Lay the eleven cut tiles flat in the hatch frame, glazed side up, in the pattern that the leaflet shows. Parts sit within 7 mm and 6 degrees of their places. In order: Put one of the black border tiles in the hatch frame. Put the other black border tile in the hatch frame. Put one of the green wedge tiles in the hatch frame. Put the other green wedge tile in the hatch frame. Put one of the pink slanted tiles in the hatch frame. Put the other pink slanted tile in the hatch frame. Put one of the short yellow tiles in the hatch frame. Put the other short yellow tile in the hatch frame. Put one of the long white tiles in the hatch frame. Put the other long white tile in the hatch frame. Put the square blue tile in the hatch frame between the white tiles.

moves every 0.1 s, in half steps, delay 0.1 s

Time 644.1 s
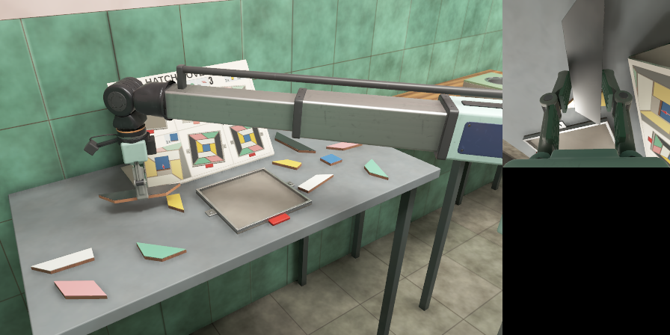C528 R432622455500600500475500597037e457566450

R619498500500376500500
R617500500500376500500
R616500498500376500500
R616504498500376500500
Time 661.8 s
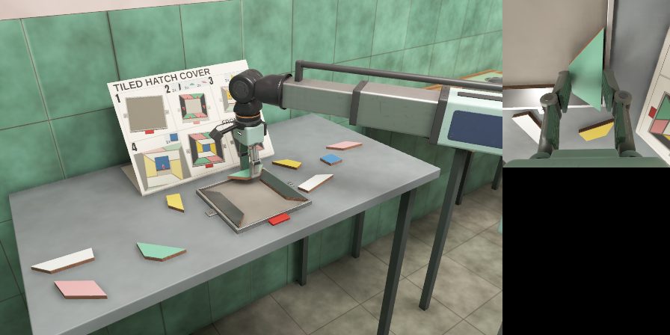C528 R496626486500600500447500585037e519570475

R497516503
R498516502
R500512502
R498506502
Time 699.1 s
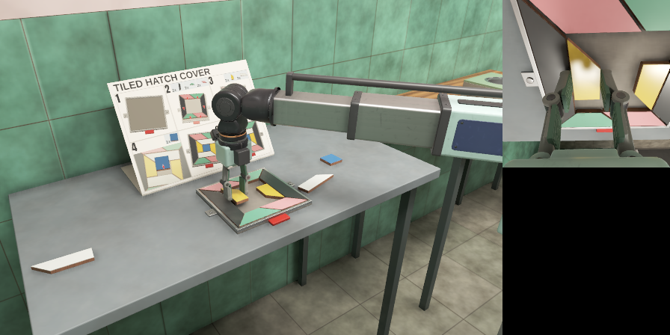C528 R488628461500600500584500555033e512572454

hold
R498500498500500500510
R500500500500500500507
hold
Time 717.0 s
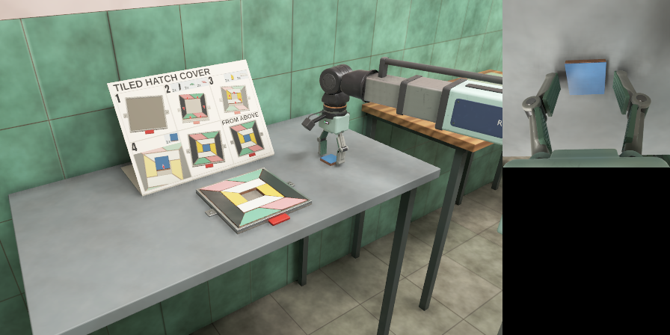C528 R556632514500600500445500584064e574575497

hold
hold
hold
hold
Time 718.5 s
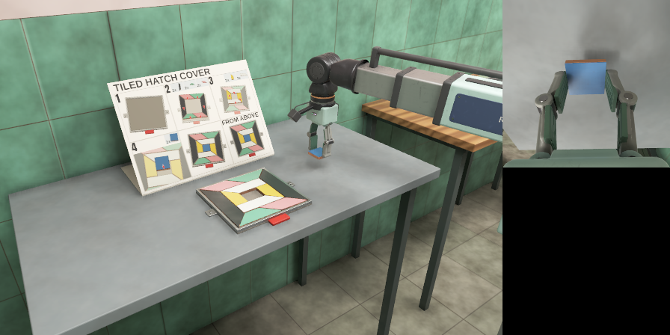C528 R543622503501600501445500584045e562566487

R370502390498502502500
R368504390
R371510392
R376518397
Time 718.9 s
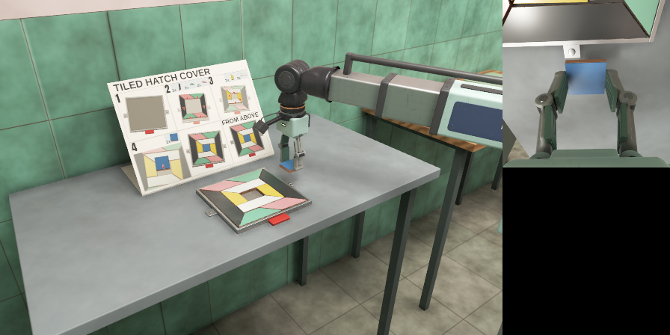C528 R522622485500600500446500584045e543567472

R388524404500502500500
R413524425
R439518448
R467510473
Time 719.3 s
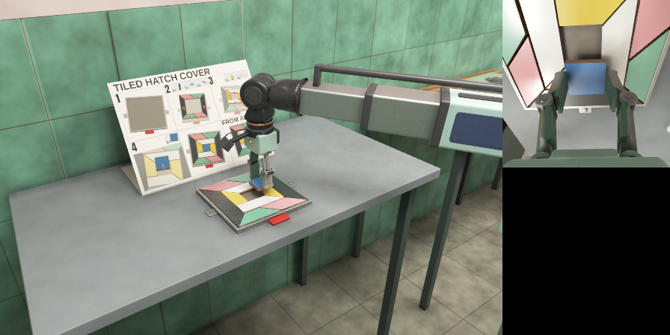C528 R502625468501600501447500585045e525569459

hold
hold
hold
hold
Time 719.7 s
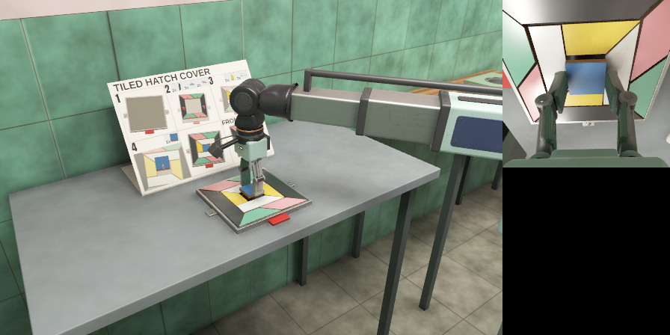C528 R498626465500600501447500585045e521570456

R500506500498498500500
R500510500498496500500
R500514500
R500514500500498500500
R500512500
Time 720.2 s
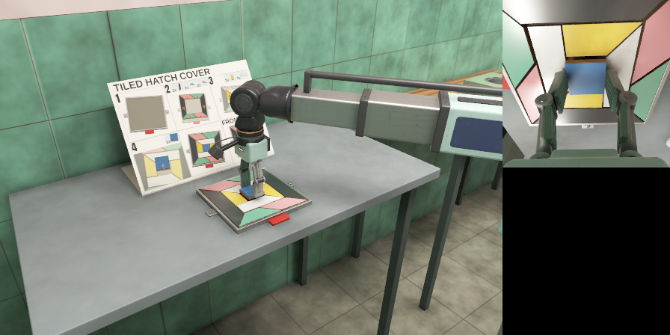C528 R498628465500600500445500584045e521572457

R500508500502500500510
R500504500500500500507
hold
hold
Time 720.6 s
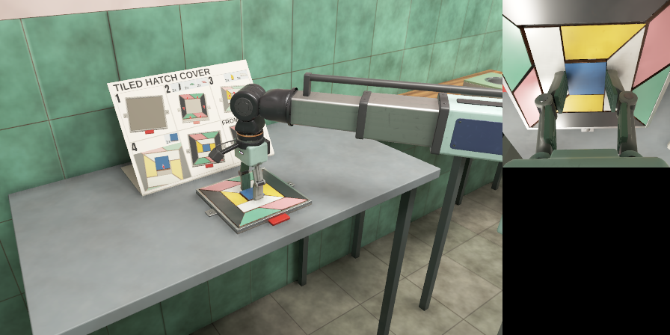C528 R498630465500600500445500584049e521573456

hold
hold
R505488503
R510472506500500500528
R522442514
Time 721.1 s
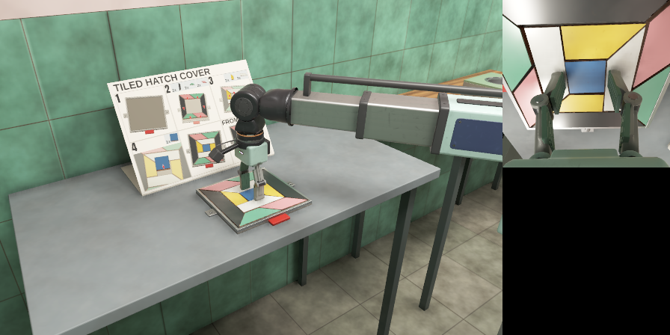C528 R498629465500600500445500584052e521573457

R531418520
R538396524
R541384526
R541384528
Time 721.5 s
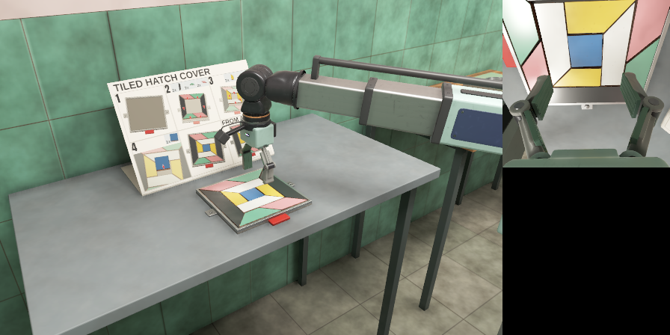C528 R502619467500600500445500584080e526562459

R539392526
R531416520
R522442514
R512470508
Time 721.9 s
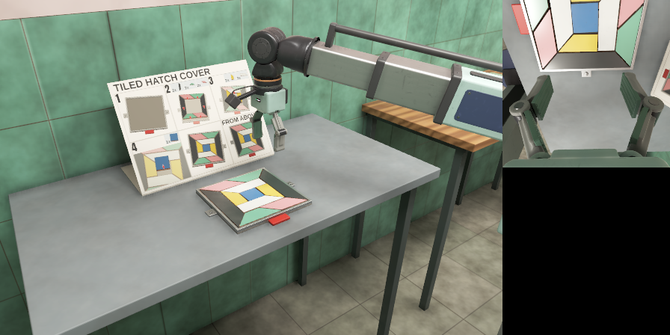C528 R509598472500600500445500584080e532547463

R505486503
hold
hold
hold
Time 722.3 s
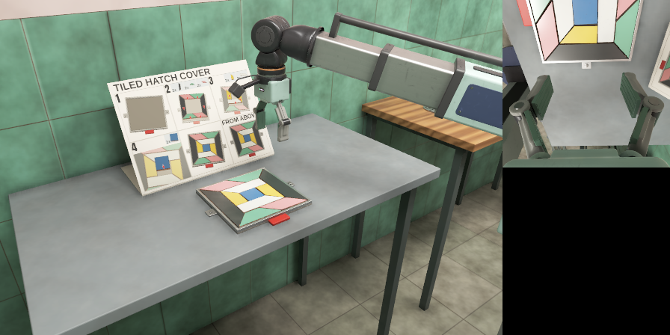C528 R511595473500600500445500584080e533543463

hold
hold
hold
hold
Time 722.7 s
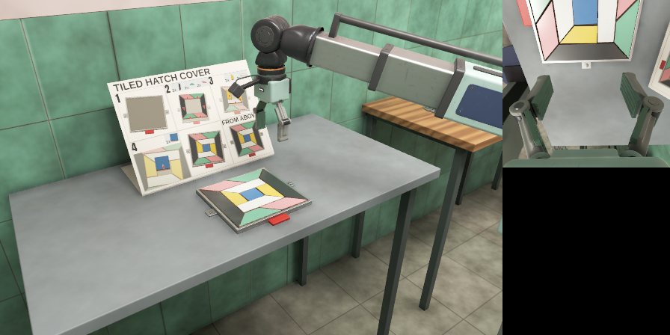C528 R511595473500600500445500584080e533543463

hold
hold
hold
hold
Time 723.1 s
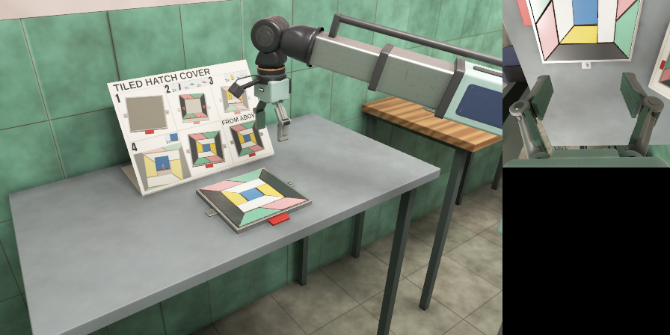C528 R511595473500600500445500584080e533543463

done
